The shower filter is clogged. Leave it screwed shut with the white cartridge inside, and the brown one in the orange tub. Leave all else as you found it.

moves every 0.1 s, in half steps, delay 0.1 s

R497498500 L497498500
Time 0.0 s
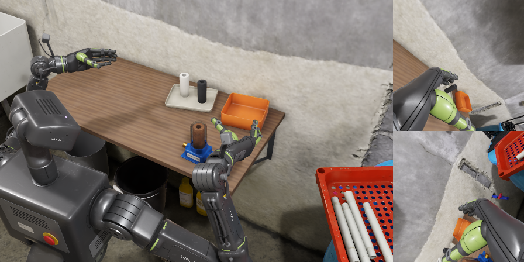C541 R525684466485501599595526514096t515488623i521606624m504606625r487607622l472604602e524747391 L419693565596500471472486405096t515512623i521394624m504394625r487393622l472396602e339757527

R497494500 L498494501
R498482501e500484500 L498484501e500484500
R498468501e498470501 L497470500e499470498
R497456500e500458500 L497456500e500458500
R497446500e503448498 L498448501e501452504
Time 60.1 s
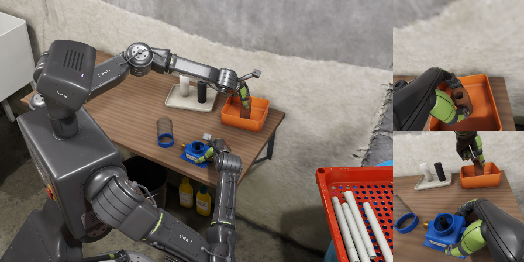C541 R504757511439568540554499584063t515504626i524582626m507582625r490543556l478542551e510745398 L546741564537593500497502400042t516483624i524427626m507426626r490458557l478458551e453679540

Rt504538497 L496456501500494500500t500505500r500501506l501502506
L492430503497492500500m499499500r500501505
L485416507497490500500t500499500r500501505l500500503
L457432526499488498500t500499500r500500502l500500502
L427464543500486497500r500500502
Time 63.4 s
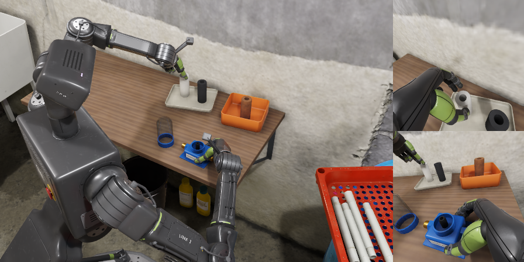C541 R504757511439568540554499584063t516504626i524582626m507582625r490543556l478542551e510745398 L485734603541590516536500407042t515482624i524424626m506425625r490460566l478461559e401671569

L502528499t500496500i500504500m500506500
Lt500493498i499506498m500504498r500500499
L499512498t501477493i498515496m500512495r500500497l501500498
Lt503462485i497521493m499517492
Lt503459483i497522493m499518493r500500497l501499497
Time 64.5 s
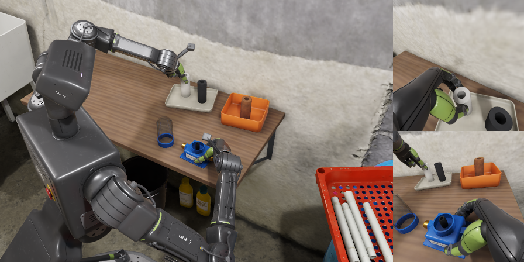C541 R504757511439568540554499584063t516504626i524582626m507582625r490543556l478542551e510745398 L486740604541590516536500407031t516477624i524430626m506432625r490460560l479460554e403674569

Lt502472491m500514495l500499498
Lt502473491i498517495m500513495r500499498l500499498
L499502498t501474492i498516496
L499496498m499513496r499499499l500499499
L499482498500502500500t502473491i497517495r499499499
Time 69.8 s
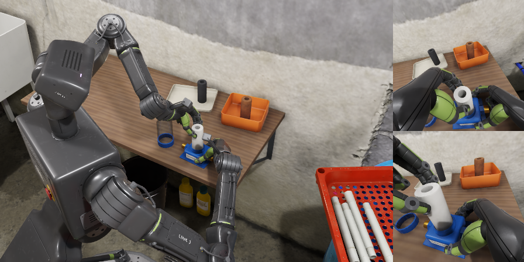C541 R504757511439568540554499584063t516504626i524583626m507583625r490543556l478542551e510745398 L498732514542590490471503404031t519477624i525430626m506433625r490457556l478458551e433660552

L496524501498500504500t499491498i499505499m500504499
L496520501t500501500i500499500m500499500
L497516500500500503500t500503500i500497500m500497500
L500508500t499505500i500496500m500495500
L500492500502500499500t497517500i500483499m500480500r500502503l500502503
L499480498500498497500t496522500i499477499m500475500l500501503
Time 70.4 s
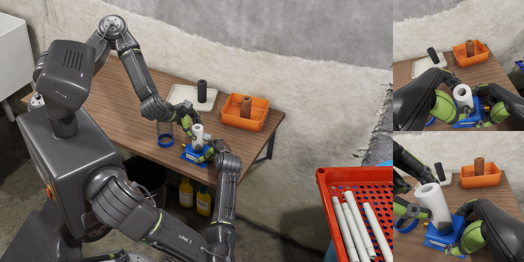C541 R504757511439568540554499584063t516504626i524583626m507583625r490543556l478542551e510745398 L498734514541591490470503405037t520481624i526427626m506430625r490457556l478458551e433660552

L498470497500484497500t497516500i498482499m500481500r500502507l501502506
L499458498500466500500t498507500i498493500r500500504l501501504
L499438498498444504500r500500503l500500503e528462455
L493424501495426507500t499500500r500500502l500500502e532458444
L473442508494420515500r500500502e526464449
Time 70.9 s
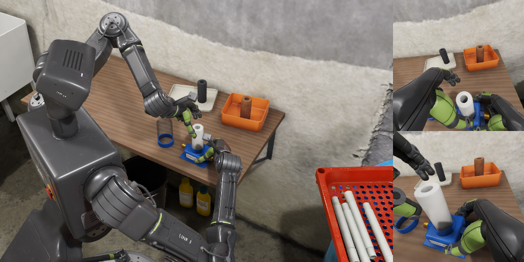C541 R504757511439568540554499584063t516504626i524583626m507583625r490543556l478542551e510745398 L498724515542591500495502400080t516501624i524406625m506406625r490459562l478460557e437655546

L455472523492418522500r500500502e512464457
L443496538489418524500r500500502l501500501e499468473
L435508544484420525500e491492502
L431512548480422523500r500501501e482514529
L432516549478422520500l500501501e472508535
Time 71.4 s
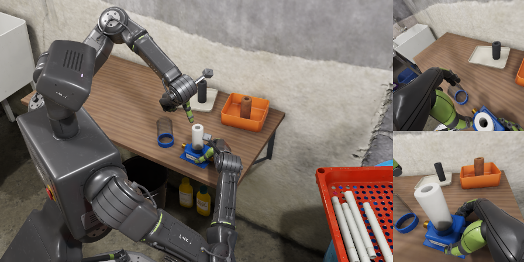C541 R504757511439568540554499584063t516504626i524583626m507583625r490543556l478542551e510745398 L486718522517597515565500424079t515500624i524406625m506406625r490459565l479460559e439647538

L440524543477424513500e470510536
L451532534481426508500e472524542
L468538521487440506500e485532535
L486534508494458502500
L496520501500478500500
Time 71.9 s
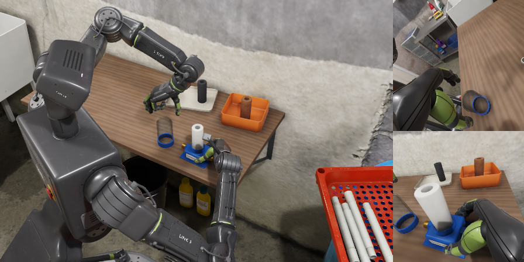C541 R504757511439568540554499584063t516504626i524583626m507583625r490543556l478542551e510745398 L471726532500600501598500482079t515500624i524406625m506406625r490460566l478461560e432652549

L499506498500492500500
hold
hold
L497510500t500494500i500505500m500505500
L498524501
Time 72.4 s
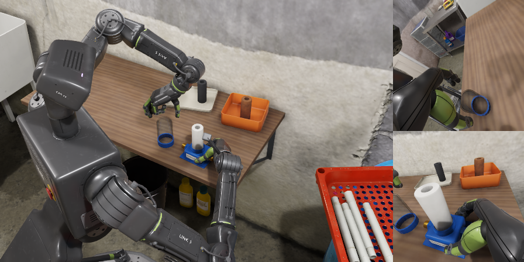C541 R504757511439568540554499584063t516504626i524583626m507583625r490543556l478542551e510745398 L471729532500600500600500493079t515500624i524406625m506406625r490460566l478461560e432654550

L498536501t500494500i500505500m500505500
L499542498t500494500i500505500m500505500
L499538498t500495500i500505500m500505500
L497528500t500495500i500505500m500505500
L497514500t500495500i500505500m500505500
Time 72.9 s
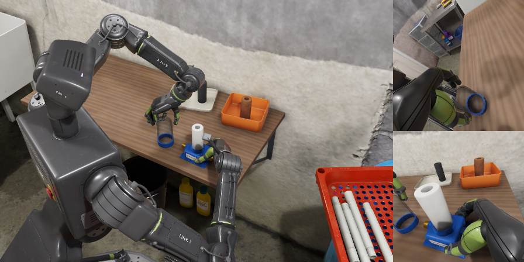C541 R504757511439568540554499584063t516504626i524583626m507583625r490543556l478542551e510745398 L471737532499600500600501493064t515492624i523413625m506413625r490460566l478461560e434659551

Lt500495500i500505500m500505500
Lt500496500i500505500m500505500
L500498500t499500500i500501500m500500501
Lt501483498i500507499m500506499r500500499l501499499
Rt503537496m498481495 Lt502466493i499515498m500514496r500500497l501500497
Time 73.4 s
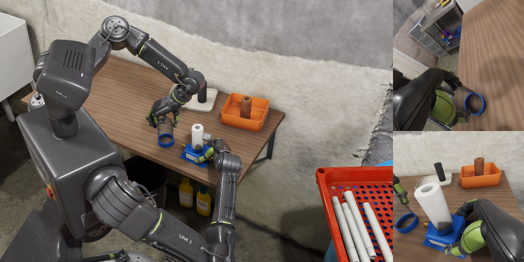C541 R504757511439568540554499584063t516504626i524583626m507583625r490543556l478542551e510745398 L471740532500600500600500493054t515488624i524419625m506419625r490460566l478461560e435660551

Lt504456486i498521496m499521493l501500497
Li498522496r500500497l501500497
Lt504457485i498524495m499523493r500500497l501500497
hold
L499496498m500524493r500500497l500500498
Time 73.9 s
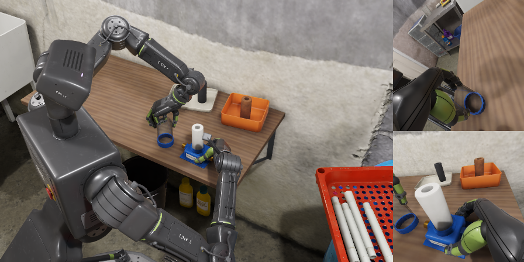C541 R504757511439568540554499584063t516504626i524583626m506583625r490543556l478542551e510745398 L471740532500600500600500493049t515484624i524420625m506420625r490460562l479461556e435660551

L499492498500498500500
L497480500500486500500i497524495r500499497l500499498
L497464500500468500500
L498444501502446499500e474476506
L500428500502426499500r500499498l500499499e463470509
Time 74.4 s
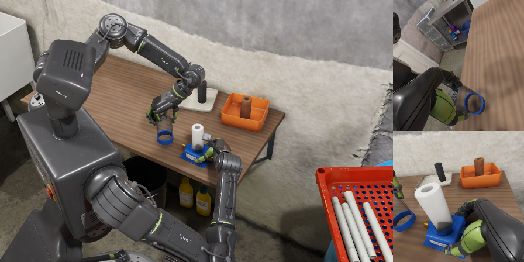C541 R504757511439568540554499584063t516504626i524583626m506583625r490543556l478542551e510745398 L471735532500600500600500510049t515485624i524420625m506420625r490460558l479460553e433659552

L499418498500416500500e453468512
R497502500 L500416497500412500500e447468511
L508420494500410500500m500523493r499498499l500499499
L518428488500408500500e451486516
L534442478500408500500e461498516
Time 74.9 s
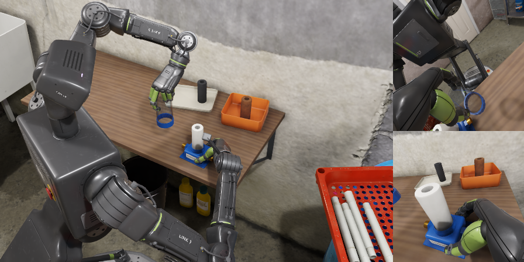C541 R504757511439568540554498584063t515504626i524583626m505582625r490543556l478542551e510746398 L472715531500600500568500574049t515485624i524420625m506420625r490458556l478459551e421650554

L549456469500408500500e472498510
L560466460500410500500e482488499
L566470455502410499500e486470486
L568474454502408499500e490464477
Rt502537496m500482496 L568476454502408499500e493464475
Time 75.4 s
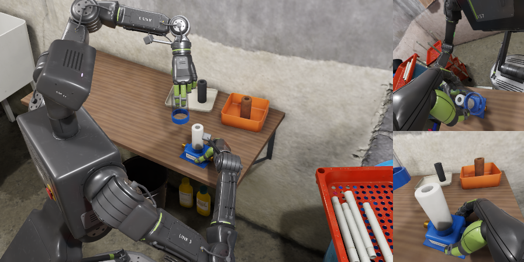C541 R504757511439568540554498584063t516504626i524583626m505582625r490543556l478542551e510745398 L488703522499600500479500598049t515485624i524420625m506420625r490457556l478458551e414647555

L560486460502412499500e495462471
L548498467502420499500e497458467
L528514480502438499500e495462468
L509522493502458499500
L499518498502478499500
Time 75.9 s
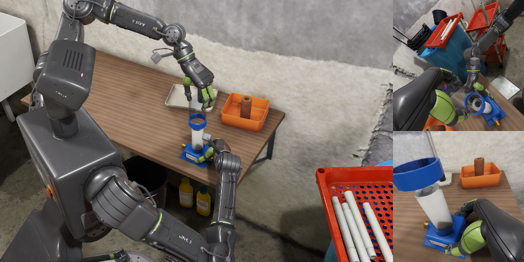C541 R504757511439568540554499584063t515504626i524583626m506583625r490543556l478542551e510745398 L500702514499600500420500561049t515485624i524420625m506420625r490457556l478458551e412636547

hold
Lt505457485
hold
hold
hold
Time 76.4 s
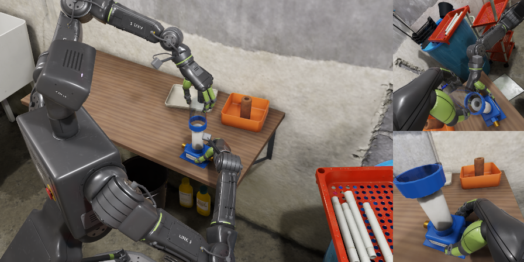C541 R504757511439568540554499584063t515504626i524583626m506583625r490543556l478542551e510745398 L500704514500600500417500556049t516485624i524420625m506420625r490457556l478458551e412634544

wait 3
L497512500
L496528501
L496546501
L498558501
L497566500
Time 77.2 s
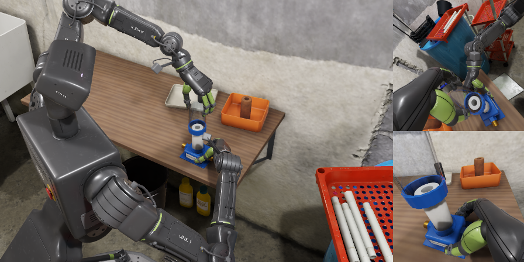C541 R504757511439568540554499584063t515504626i524583626m506583625r490543556l478542551e510745398 L500710514500600500417500556049t516485624i524420625m506420625r490457556l478458551e413635545

L497564500
L499554498
L499542498
L497530500
L497520500
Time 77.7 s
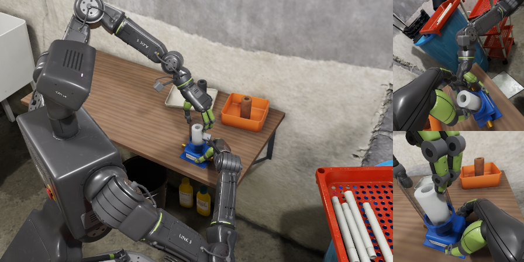C541 R504757511439568540554499584063t515504626i524583626m506583625r490543556l478542551e510745398 L500726514500600500417500556049t516485624i524420625m506420625r490457556l478458551e419640548

L497510500
hold
hold
L497506500498520501500
L497506500498542501500
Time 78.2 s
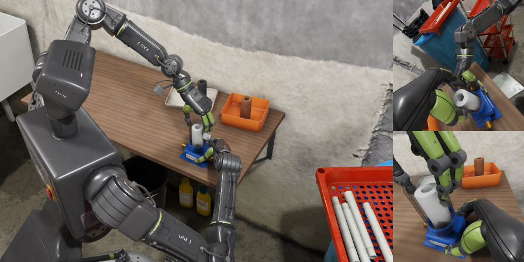C541 R504757511439568540554499584063t515504626i524583626m506583625r490543556l478542551e510745398 L500728514500600500418500557049t516485624i524420625m506420625r490457556l478458551e420641548

L497506500501572502500
L497506500501596502500
L498506501498608501500
L498506501498610501500
L498506501500610500500
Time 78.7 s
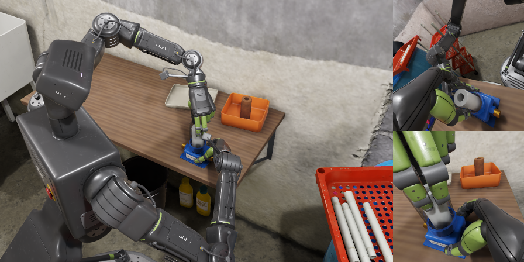C541 R504757511439568540554499584063t515504626i524583626m506582625r490543556l478542551e510745398 L500728514500600500482500598049t517485624i524420625m506420625r490457556l478458551e427661556

L500506500500610500500
L500506500501610502500t502456485
L498506501501610502500
L498506501501610502500e565512428
L500506500501610502500
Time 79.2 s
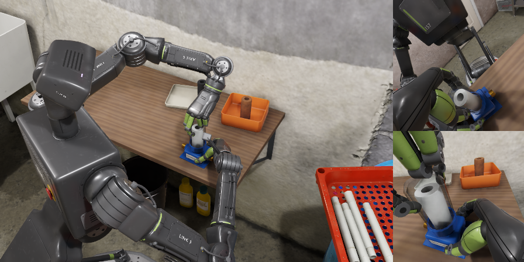C541 R504757511439568540554499584063t515504626i524583626m506583625r490543556l478542551e510745398 L500728514501600500574500567049t516485624i524420625m506420625r490457556l478458551e448671543

L500506500500610500500
L498506501500610500500
L498506501501610502500
L498506501501608502500
L497506500500608500500
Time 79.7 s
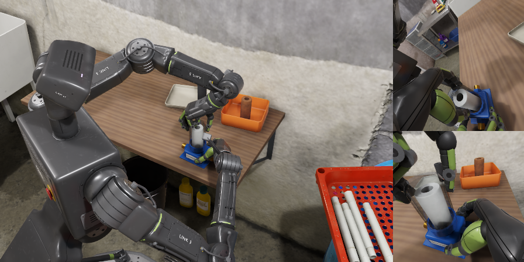C541 R504757511439568540554499584063t515504626i524583626m506583625r490543556l478542551e510745398 L501728514500600500596500471049t515485624i524420625m506420625r490457556l478458551e457669530

L499504498500610500500e484466505
L498506501500610500500e476438496
L497506500500610500500
L496506501500610503500
L497506502500610503500
